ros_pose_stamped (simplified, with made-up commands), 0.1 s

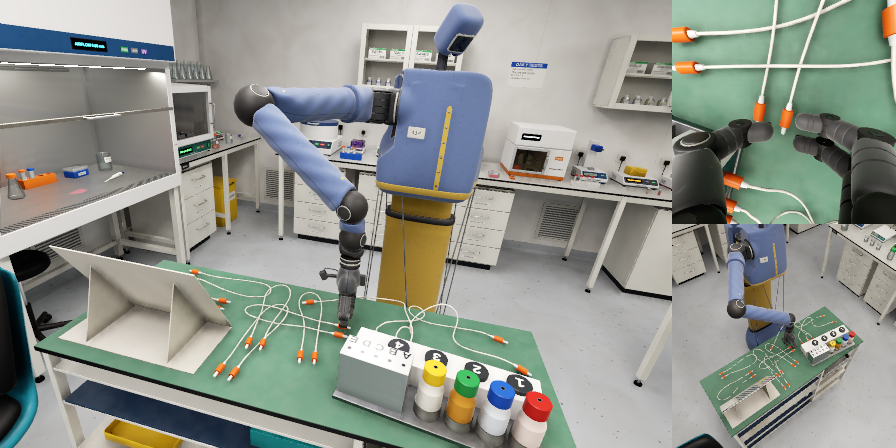R 697 -147 34, 11 1 -99, -98 -18 -11, 24, tips 0 -24 159, 15 22 160, -15 22 160. Base. Camera 1572 50 718, -89 -25 -38, -29 95 6
pose: {position: {x: 0.6967, y: -0.1471, z: 0.0340}, orientation: {x: -0.767, y: 0.639, z: -0.037, w: 0.040}}
gripper: {position: 0.0238}
thumb: {thumb_x: 0.0000, thumb_y: -0.0241, thumb_z: 0.1587}
index: {index_x: 0.0152, index_y: 0.0221, index_z: 0.1598}
middle: {middle_x: -0.0152, middle_y: 0.0223, middle_z: 0.1601}
base: {forward: 0.0000, left: 0.0000, turn_left: 0.000}

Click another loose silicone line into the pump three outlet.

pose: {position: {x: 0.6945, y: -0.1531, z: 0.0143}, orientation: {x: -0.766, y: 0.638, z: -0.051, w: 0.055}}
thumb: {thumb_x: 0.0000, thumb_y: -0.0244, thumb_z: 0.1582}
index: {index_x: 0.0152, index_y: 0.0220, index_z: 0.1599}
middle: {middle_x: -0.0152, middle_y: 0.0227, middle_z: 0.1602}
